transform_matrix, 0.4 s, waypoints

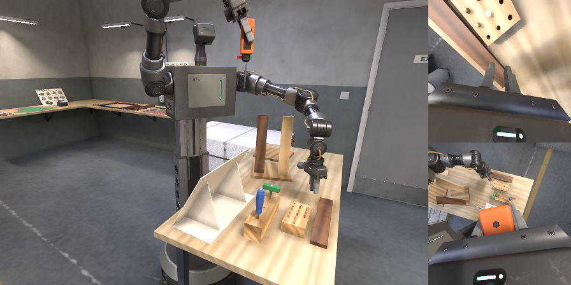R 541 -37 733, 20 38 -90, 88 -47 0, 42. L 609 315 108, 8 2 -100, -95 31 -7, 21. Base. Camera 1259 -537 636, -85 44 -30, 46 89 1
right matrix: 0.428 0.880 0.205 0.541 0.795 -0.475 0.379 -0.037 0.430 0.001 -0.903 0.733; gripper: 0.042
left matrix: -0.303 -0.950 0.078 0.609 -0.952 0.306 0.023 0.315 -0.045 -0.068 -0.997 0.108; gripper: 0.021
base: 0.000 0.000 0.000

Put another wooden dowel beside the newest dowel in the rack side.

right matrix: 0.428 0.880 0.205 0.540 0.794 -0.475 0.379 -0.037 0.431 0.000 -0.902 0.734; gripper: 0.032
left matrix: -0.279 -0.960 0.012 0.620 -0.960 0.279 0.004 0.191 -0.007 -0.010 -1.000 0.092
